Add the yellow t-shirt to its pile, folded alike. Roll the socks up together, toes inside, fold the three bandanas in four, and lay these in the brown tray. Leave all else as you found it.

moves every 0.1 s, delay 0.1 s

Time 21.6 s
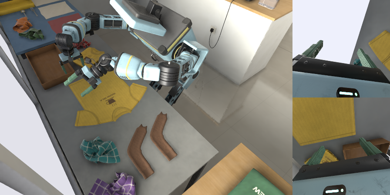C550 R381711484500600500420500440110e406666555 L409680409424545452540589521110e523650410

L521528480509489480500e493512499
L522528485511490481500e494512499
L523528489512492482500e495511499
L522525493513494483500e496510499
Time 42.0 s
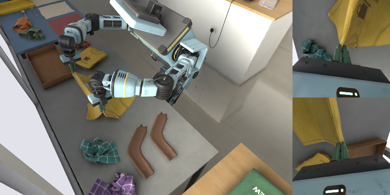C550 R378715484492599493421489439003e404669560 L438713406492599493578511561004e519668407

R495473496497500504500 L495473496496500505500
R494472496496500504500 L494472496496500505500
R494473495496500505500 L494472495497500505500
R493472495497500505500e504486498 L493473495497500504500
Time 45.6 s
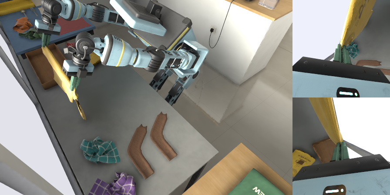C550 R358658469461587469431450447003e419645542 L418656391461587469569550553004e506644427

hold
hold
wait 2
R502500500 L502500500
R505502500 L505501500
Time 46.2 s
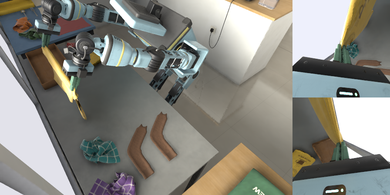C550 R358658469461587469431450447003e419645542 L418656391461587469569550553004e506644427

R510504500 L511503499
R515506500e492501516 L515505499
R519508501e492500519 L519508501e526501475
R521510504 L521510504
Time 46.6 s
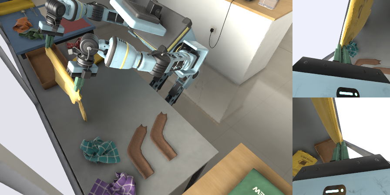C550 R363660469460587469432450447003e417645546 L423658391461586469568550553004e512645421

R520513507 L521512507
R517515510 L518515510
R516517512 L516517511
R516518512 L516518511
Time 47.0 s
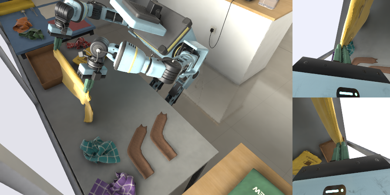C550 R372665472460587469432450447003e412647556 L432664394460586469568550553004e523647411

R516520512 L516518512
R515521512 L515520512
R514521512 L515521512
R515521512 L515521512
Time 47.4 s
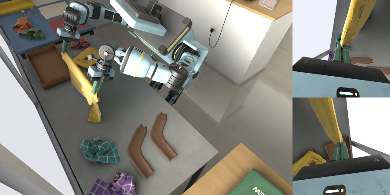C550 R378674477460587469432450447003e408652565 L439673400460586469568550553004e531651406

R515520512e496506517 L515520512e515504493
R515519513e497504516 L516520511501500499500e515506493
R516519513501500499500 L516518511e512508493
R516520512 L516519512501500499500e511507494
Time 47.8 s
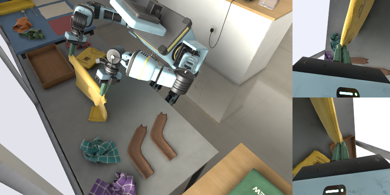C550 R385682483461587469431450447003e406655573 L445681405461587470569550553004e538654402

R515520511501500498500 L515519512501500498500
R515520512 L516519512501500498500
R516520512501500499500 L516520512
R516519512501500499500 L516520511501500499500
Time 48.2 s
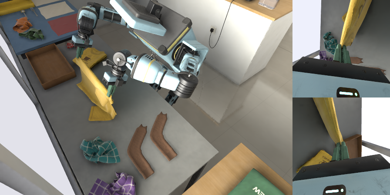C550 R392691488462588470430452446003e405658578 L452690410463588471570548554004e542657400

R515519512501500499500 L516519511501500498500
R515520512501500498500 L515519511501500498500
R515520512 L515520512501500499500
R515520511502500499500 L516520512501500499500
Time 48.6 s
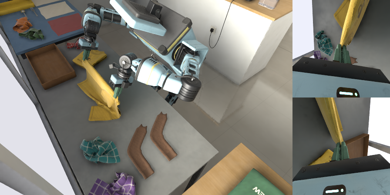C550 R399700493464589472429454446003e404662583 L459698416464589472571545554004e547661398

R516520511502500498500 L516520511502500498500e507505498
R515520512502500498500 L515520511502500497500e506504498
R515521512502500497500e500505507 L515520511502500497500e505506498
R515521511502500497500e500504506 L515521512502500497500e505506498
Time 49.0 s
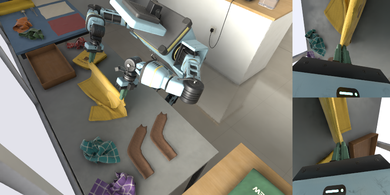C550 R405709498467591474428458445003e404666586 L465707421467591474572542555004e550664396

R515520511502500497500 L516521511502500497500
R515520512502500497500 L516520511502500497500
R515521512502500497500 L515521512502500497500
R515522511502500497500 L515521512502500497500
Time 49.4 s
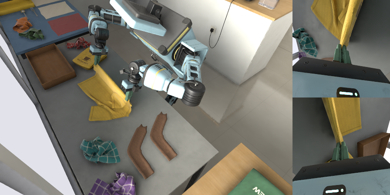C550 R412717503471593477427463443003e403668588 L472716426471593477573537557004e552667396

R515521511502500497500 L515521511502500497500
R515520511502500497500 L515521510503500497500
R515520511502500497500 L515521511502500497500
R515521511502500498500 L515520511501500498500
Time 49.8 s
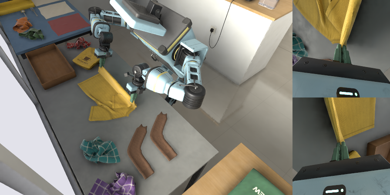C550 R419727508475595480425467442003e403673590 L479725431475595480575532558004e554671395

R514520512502500499500 L515520511501500499500
R514519511501500499500 L515519511501500499500
R512516509e500505504 L512516509501500499500
R509513507501500499500 L509513507
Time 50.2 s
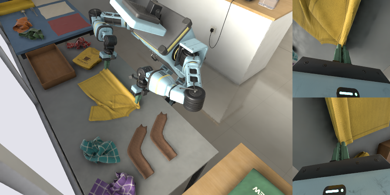C550 R425735513476595481425470442003e403677591 L485734436476595481575530558004e555675394

R506508505 L507509505
R504505503 L504505503500500499500
R502502501 L502502501
hold
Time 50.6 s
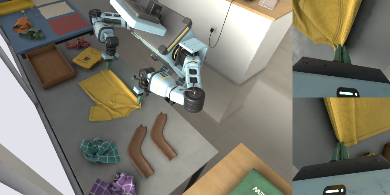C550 R427738515477596482424471442003e403678592 L487737438477596482576529558004e555677394

hold
R500500500
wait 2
R501500501500500499500 L501500501501500499500
R502501502501500498500 L502501502
R504501503503500497500 L504501503503500497500
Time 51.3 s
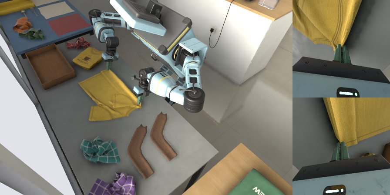C550 R427739515477596482424471442003e403678592 L488737438478596482576528559004e555677394

R505502504504500495500 L507502505504500495500
R507502506505500493500 L510502507505500493500e499496500
R508503508506500492500 L511502509506500493500
R508502507505500493500 L510501508505500493500
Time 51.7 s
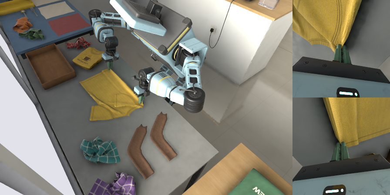C550 R429739517484598487422480440003e403679592 L490738440484598488577520560004e555677394

R506501505504500495500 L508501506504500494500
R504502504503500496500 L506502505503500496500
R503502502502500497500 L504501503502500497500
hold
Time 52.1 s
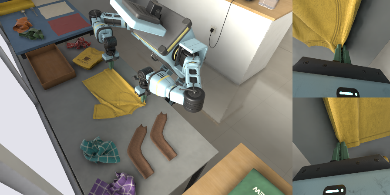C550 R432740519492599493421490439003e403679592 L494738443492599494579510561004e555677394

hold
R500500501501500500500
hold
hold
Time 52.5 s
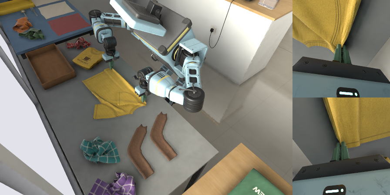C550 R433740520493600495421491439003e403679592 L494738443493600495579509561004e555677394

R500501500500500500521 L500501500500500500520
hold
R500500500 L500500500
hold
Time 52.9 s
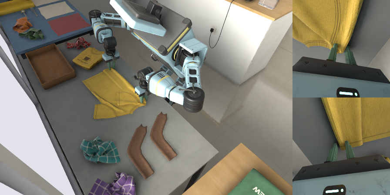C550 R433740520493600495421491439024e403679591 L494739443493600495579509561024e555677394

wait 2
R500498500500500499500 L501498501501500499500
R501496501501500498500 L502496502502500498500
R503492502503500497500e500493497 L503492502503500497500
R504489503504500496500e500490497 L504488502503500496500
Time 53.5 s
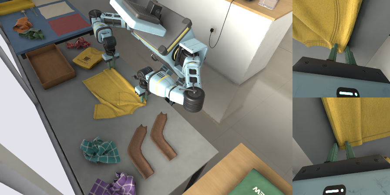C550 R433739520495600495421493439024e403679592 L495738443495600496579507561024e555677394

R503484502503500496500 L503483502503500496500
R501480501 L501480501
R498478499501500499500 L498478500501500499500
R497477498 L496477499
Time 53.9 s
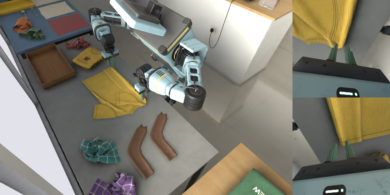C550 R434732521500600499421499439024e403675591 L496731444499600500579501561024e555673394

R496479497 L494477498
R495480496500500500508 L494479497500500500508
R493481495 L493481497
R492482494 L491483496e496489502
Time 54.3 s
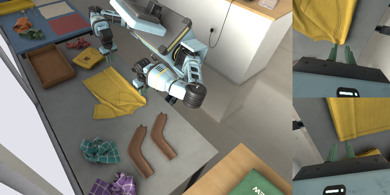C550 R432723519500600500421500439026e403671591 L494721443500600500579500561026e554669395

R490484493 L488484496
R488485491 L485485495
R486486489 L483486493
R485488488e500493493 L482488492
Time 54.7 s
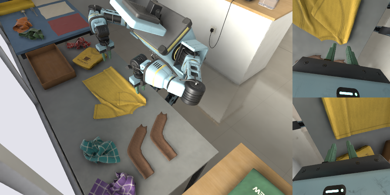C550 R428715516500600499421500439032e404668589 L489714441500600500579500561032e551665396

R486490489e501491492 L484491493
R488493491e500496493 L486493495
R492496494e500498495 L490495496
R495498496e500499496 L494497498
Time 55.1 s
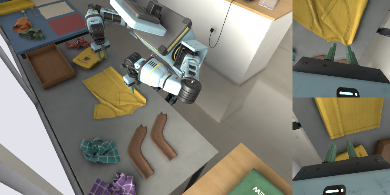C550 R422711511500600500421500439032e404665586 L482710438500600500579500561032e547664397

L498499499
R499499500
hold
R500500500
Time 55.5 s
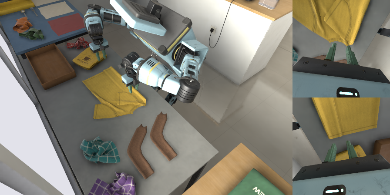C550 R421710510500600499421500439032e404665585 L480709438500600500579500561032e546663397

hold
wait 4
R499500498 L497500499
R496500496 L493500497
R492501493 L487501495
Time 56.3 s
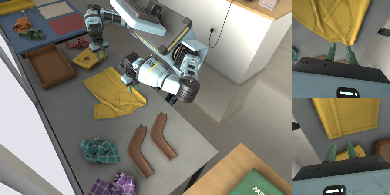C550 R420710510500600499421500439032e404665585 L479709437500600500579500561032e545663397

R488501490 L482501493500499500500
R484502487501499500500 L476502490
R482503484 L472503489500499500500
R481504484 L470504488e480498507
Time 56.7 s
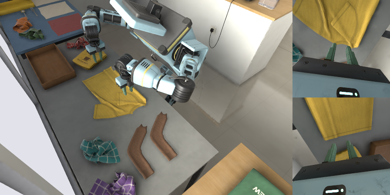C550 R415711505500600500422500438032e403665581 L471709434500600500578500562032e540664398

R482505484500499500500 L470504488500499500500
R482505485 L470504488
R483506485e500501489 L471506488499499500500
R484507486499499501500e500501489 L472506488
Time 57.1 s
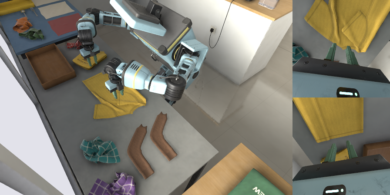C550 R407713498501600501422501437032e403667575 L458711428500600501578499563032e531664401

R485508488e500503489 L473507489500499501500
R486509488500499500500e500505490 L473508489500499501500
R486509489e500505489 L474509489
R487509489500499500500e500504490 L474508489
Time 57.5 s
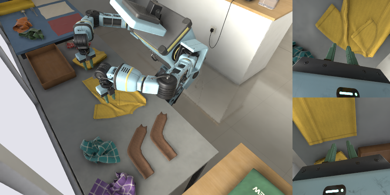C550 R401717493500600500423500436032e403668570 L446714423500600501577499564032e522666405

R488512491e501505490 L475512490
R489515491 L476515490
R489517491 L477518490
R490519492 L478521490499499500500
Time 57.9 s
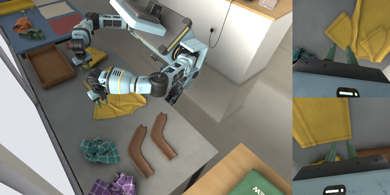C550 R395723488500600501424501435032e403671565 L435720418500600501577499564032e513669410

R492520494 L479522491
R494517495 L482520493
R494514496 L487517494
R496510497 L491511496
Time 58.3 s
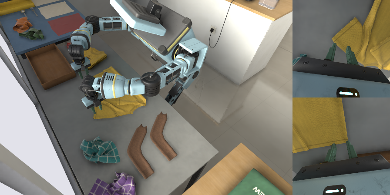C550 R392731486500600501424501436032e403675562 L427729415501600500576500565032e504675417

R499506499 L495507498
R500503500 L497503499
L499500500
hold
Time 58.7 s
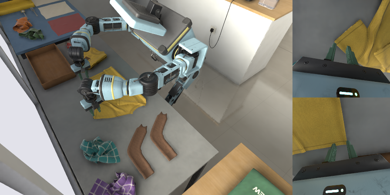C550 R391733486500600501424500436032e403677561 L425732414500600500576500565032e502677419

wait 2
L500500500
L500501500
R500501500 L500502500
R500504500 L500504500
R500507500 L500507500
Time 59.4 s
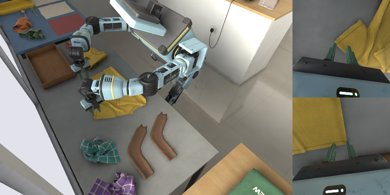C550 R391733486500600501423500436032e403677561 L425732414500600500576500565032e502677419

R500509501 L500510501
R500510501 L500511501
R500511501499500500500 L500511501
R500510500e500500503 L500510501
